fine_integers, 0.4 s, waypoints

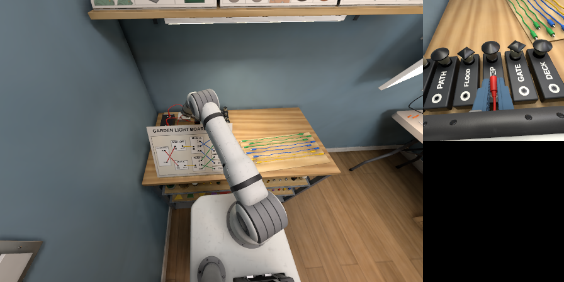R 671 57 57, -3 -83 -56, -100 4 0, 11. Base. Camera -3 145 772, 59 -4 -80, -7 -100 0
67120,5672,5708,15922,-16614,8511,1084,0,0,0

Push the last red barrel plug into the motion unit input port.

67692,6632,7708,16803,-17732,7494,0,2,-2,1
